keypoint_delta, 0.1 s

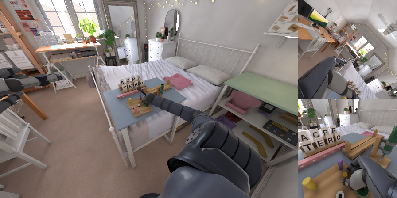R -57 561 659, -54 80 26, 44 0 90, 6, tips 15 31 125, 15 61 126, 6 43 74, -10 40 66, -21 40 60. L -245 95 195, 26 11 96, 97 -3 -26, 96, tips 15 12 123, 21 -106 124, 4 -106 125, -13 -107 122, -28 -104 102. Camera 585, 0 64 77, 100 0 0

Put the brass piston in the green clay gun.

R500499500503500506497500495t501511496i502490497m500500497r500500497l500500497 L500500500
